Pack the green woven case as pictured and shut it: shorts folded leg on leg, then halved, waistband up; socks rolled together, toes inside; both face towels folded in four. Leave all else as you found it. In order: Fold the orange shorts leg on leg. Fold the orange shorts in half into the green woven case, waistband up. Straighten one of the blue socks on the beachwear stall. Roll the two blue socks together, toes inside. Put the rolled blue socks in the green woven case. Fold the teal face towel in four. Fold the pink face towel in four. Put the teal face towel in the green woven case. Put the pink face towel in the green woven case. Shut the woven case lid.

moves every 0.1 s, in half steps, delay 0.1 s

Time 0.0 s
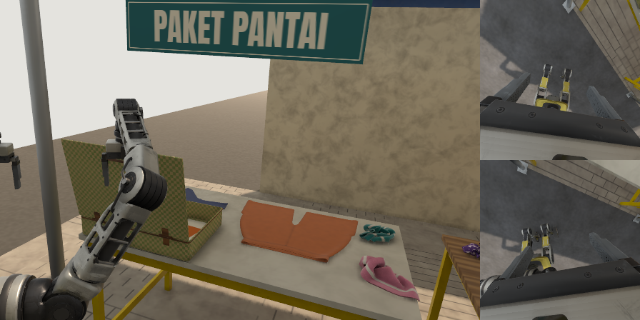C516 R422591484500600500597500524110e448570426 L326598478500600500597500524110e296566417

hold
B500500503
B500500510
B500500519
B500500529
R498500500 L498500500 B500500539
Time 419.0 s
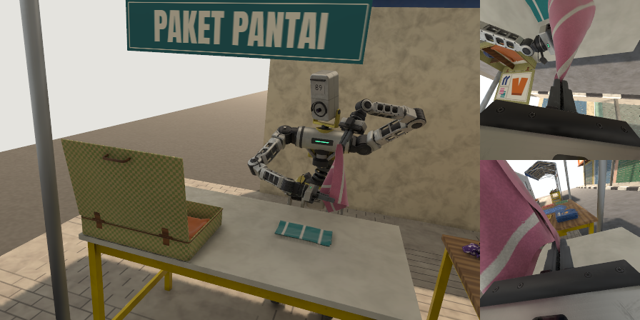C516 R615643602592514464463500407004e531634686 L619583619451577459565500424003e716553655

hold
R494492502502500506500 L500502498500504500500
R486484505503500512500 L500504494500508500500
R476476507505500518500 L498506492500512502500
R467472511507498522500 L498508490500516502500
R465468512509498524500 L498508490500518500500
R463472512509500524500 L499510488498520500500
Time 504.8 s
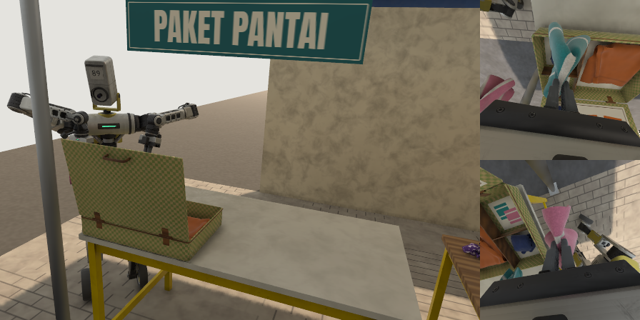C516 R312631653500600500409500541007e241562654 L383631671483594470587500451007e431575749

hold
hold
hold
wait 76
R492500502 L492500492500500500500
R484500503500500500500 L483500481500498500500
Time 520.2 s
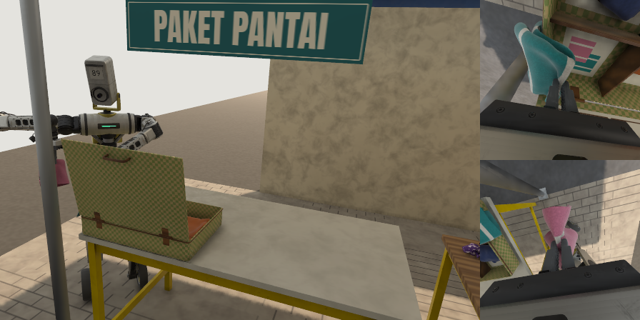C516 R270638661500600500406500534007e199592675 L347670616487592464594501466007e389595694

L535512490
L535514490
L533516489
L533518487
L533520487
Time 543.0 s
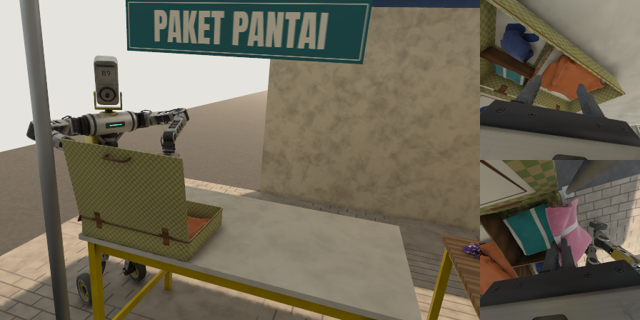C516 R341667619500600500406500534007e273589632 L413651664502593462600500505069e416583755

R535512488
R535512490
R535510490
R531508489
R526508491
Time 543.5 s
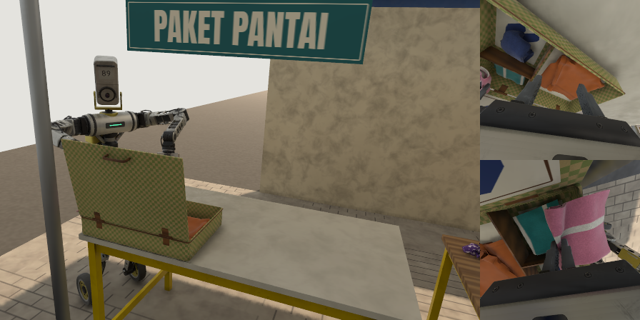C516 R351670616500600500406499534007e284591632 L413651664502593462600500505069e416583755

R520506493
R514504495
hold
hold
hold
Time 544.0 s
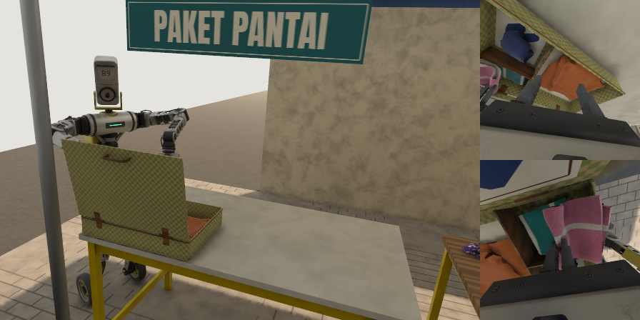C516 R355672614500600500406500534007e289593633 L413651664502593462600500505069e416583755

hold
hold
hold
hold
hold
R508500496
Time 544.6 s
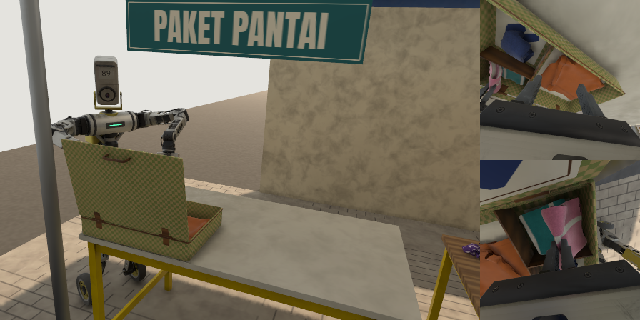C516 R354671614500600500406500534007e289592633 L413651664502593462600500505069e416583755

R516500495
R524504495
R528508491
R530510491
R528512491
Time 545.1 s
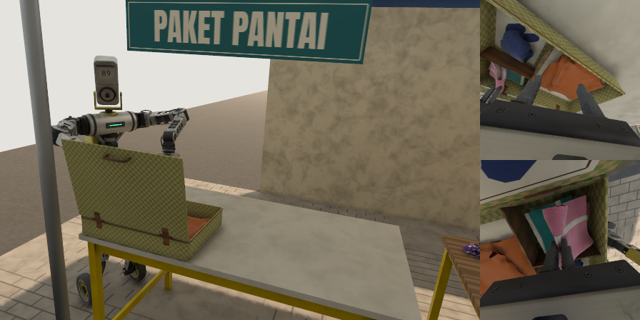C516 R360673613500600500406500534007e294594634 L413651664502593462600500505069e416583755

R524514493
R522514493
R518520493
R516522493
R512524497
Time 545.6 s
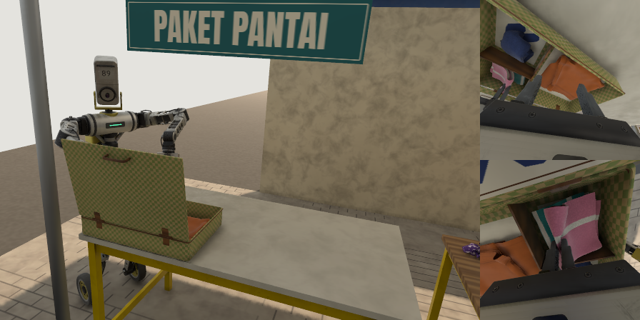C516 R366677611500600500406500534007e302599636 L413651664502593462600500505069e416583755

R510522496
R506518496
R506512498
hold
R500502500500500500500
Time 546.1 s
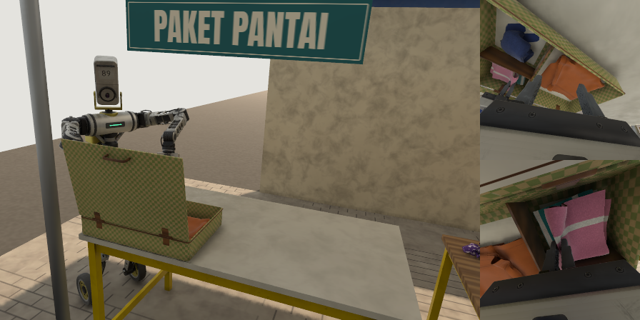C516 R368682610500600500406500534007e306603638 L413651664502593462600500505069e416583755

hold
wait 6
R502504500500500500500
R502508498
R504512498
R506514498
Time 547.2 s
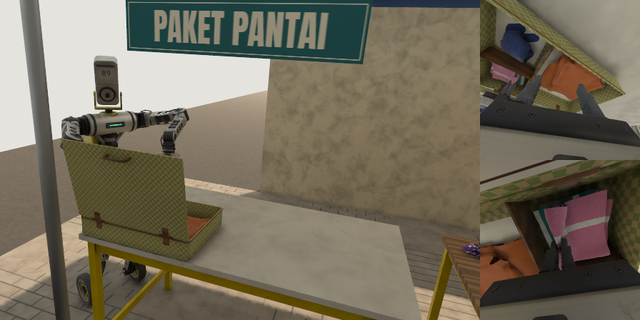C516 R368683610500600500406500534007e307604638 L413651664502593462600500505069e416583755

R506514500
R504514500
R502510498
R502506498
Re506496502
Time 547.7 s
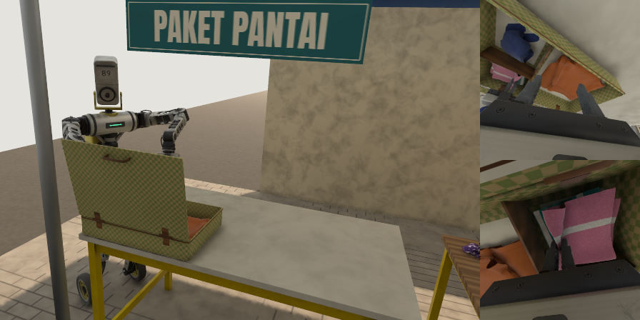C516 R369686610500600500406500534007e309606639 L413651664502593462600500505069e416583755

R500502500500500500500
hold
hold
R500500500500500500507
hold
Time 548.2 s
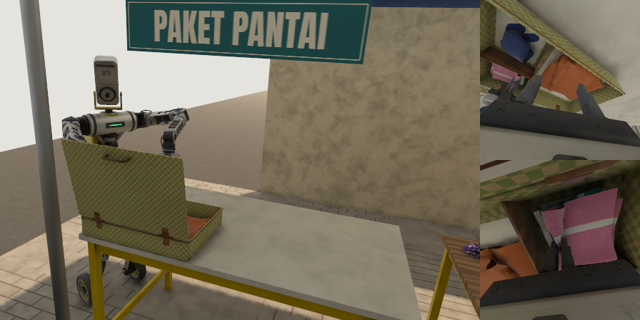C516 R370687609500600500406500533007e309606640 L413651664502593462600500505069e416583755

hold
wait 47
R500500500500498500514
hold
hold
hold
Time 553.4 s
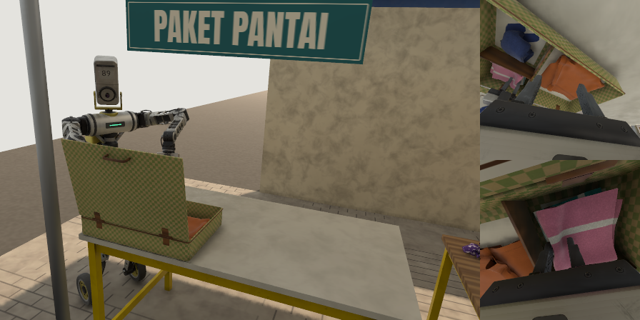C516 R370686609500600500405500533028e309606640 L413651664502593462600500505069e416583755

R500500502500500500514
hold
hold
hold
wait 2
R504490498
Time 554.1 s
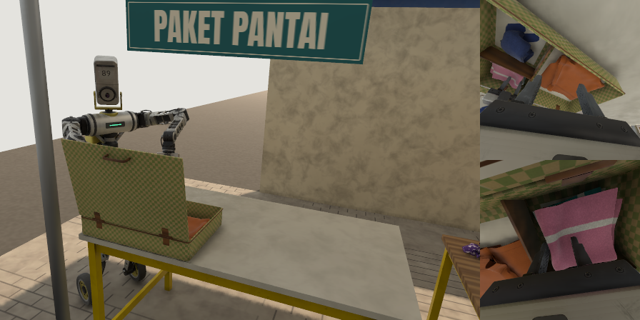C516 R370687610500600500405500533042e309606640 L413651664502593462600500505069e416583755

R510480496500502500503
R514466497
R512458499500502500503
R506452498
R502452502
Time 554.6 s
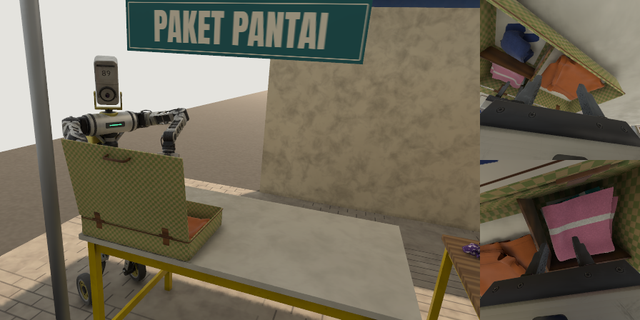C516 R372679609500600500406500534047e311603640 L413651664502593462600500505069e416583755

R498452506
R498450508500500500506
R498454508e486466495
R496458510500500500507e486468495
R489462512e482470493
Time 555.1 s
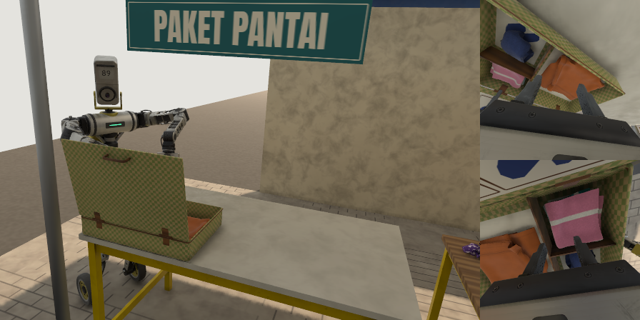C516 R372666611500600500406500534060e307595638 L413651664502593462600500505069e416583755

R483464513500500500507
R477466517
R471466521500500500506
R467468523
R463472522502500500505
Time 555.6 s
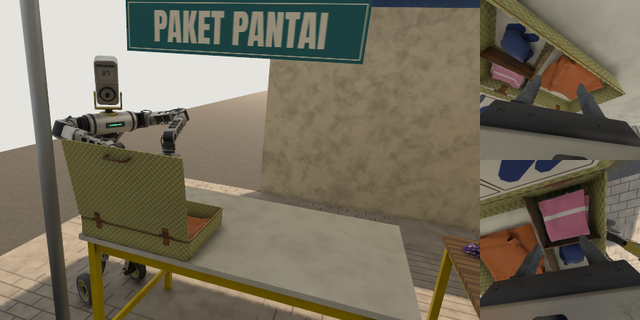C516 R366656615501600499406501534073e299587636 L413651664502593462600500505069e416583755

R463478522
R467482521
R475488517
R481492511
R490496508
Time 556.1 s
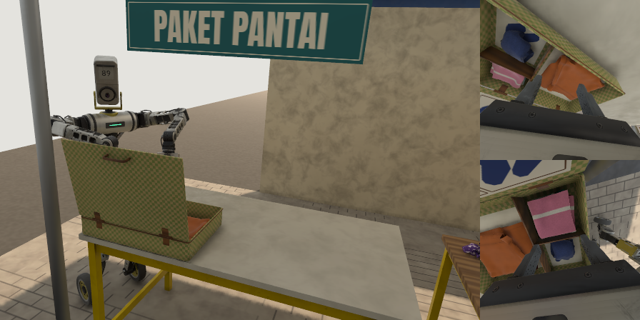C516 R358651621501600500406501534078e288583634 L413651664502593462600500505069e416583755

R496498502500500500503
hold
hold
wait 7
R488496509500498500500 L508488506500504496500
R473490523500496500500e472486499 L517476515498510490503
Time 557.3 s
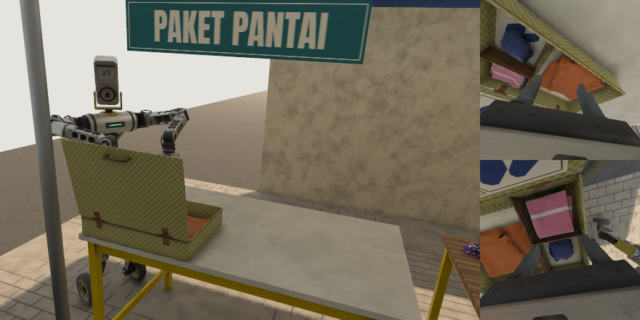C516 R357651621501600500406501534081e286583634 L413651664502593462600500505069e416583755

R456482534500494500500 L527460523497514484500
R448480542500492502500 L533450530497518480500
R444480546500492502500 L537444532497520478500
R446480544500490500500 L537444532499520478500
R448482544502490500500 L539446532499520478500
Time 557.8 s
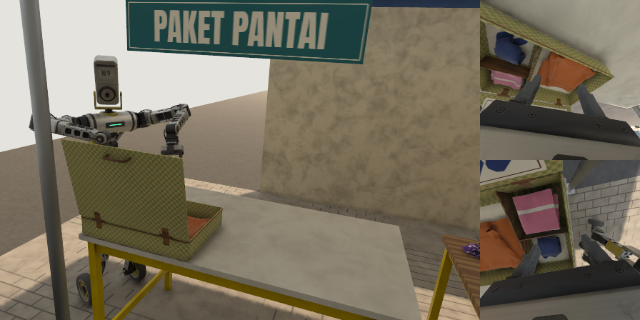C516 R345647630500600499404500528081e274580633 L421640671510591459598485491072e418577764

R450484542502492502500e452494506 L537446532497520478503
R452486540500492502500e456494508 L537446532497520478500
R456486540500490502500 L539444532497520478500
R458488538502490502500 L537444530499520478500
R462490536502492500500 L537444530499520478500
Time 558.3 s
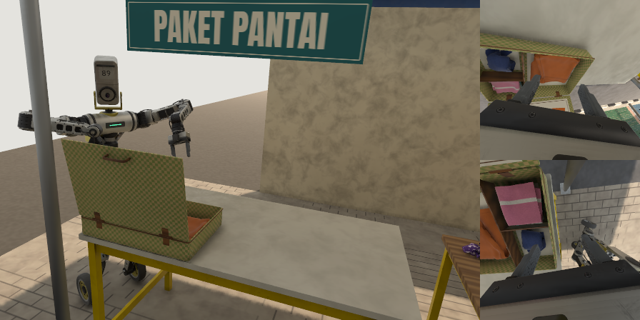C516 R332642641500600499402500520081e261580635 L431625679521586454590464474075e419572777

R464492534500492500500 L537444530497520478500
R466492535500490502500 L537444532497520480500
R468492533502488502500 L537444532497520480500e496490542
R470494533502488500500 L537444530497520478500
R471496531500488500500 L537444530499520478500
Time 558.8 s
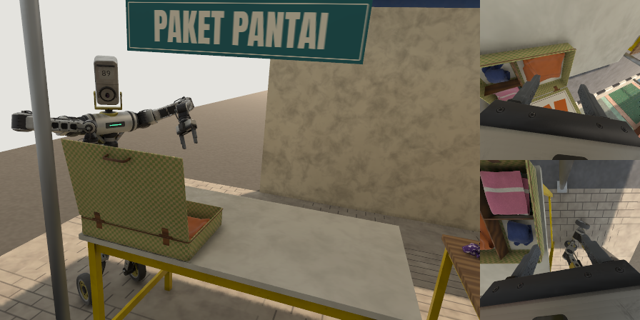C516 R323640651499600500401499510081e252582637 L441610688528580447574447459075e419570788

R473496531500488500500 L537444530499520478500
R475496529500488500500 L537444530497520478500
R477496529500488500500 L535444530497520478500
R479496529500488502500e488498503 L535444532497520478500
R481496527502488502500e490498504 L535444530497520478500
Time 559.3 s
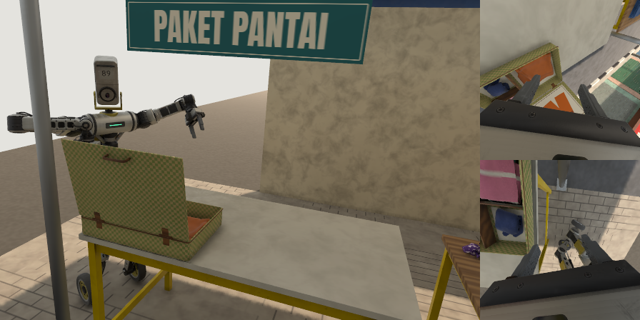C516 R316639659500600499400500499081e246584638 L450594696533572440552433448075e418570798

R485498521502490500500e490498506 L531452525497518480500
R487500517500490500500 L525460521499514484500
R491500514 L519468517499510488500
R496500510500496500500 L515476513498508492500
L508488506
